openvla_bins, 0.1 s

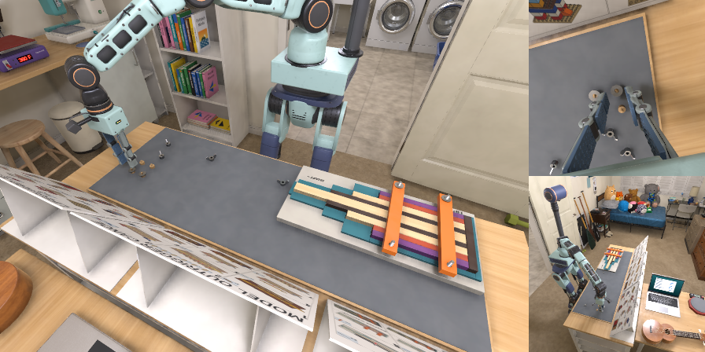R -442 -54 830, 1 71 71, -91 -28 29, 32. Base. Camera 610, -1 -71 -71

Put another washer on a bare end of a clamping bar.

128 131 131 128 128 128 59 128 128 128
